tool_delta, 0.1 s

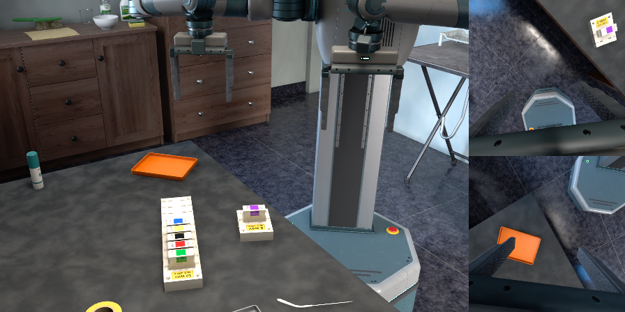R -88 428 1256, 0 100 0, 99 0 -13, 128. L 261 406 991, 0 100 0, -99 0 13, 128. Camera 614, -1 44 90, 100 1 0

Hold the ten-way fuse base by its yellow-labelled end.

R500500528500500500500 L500500528
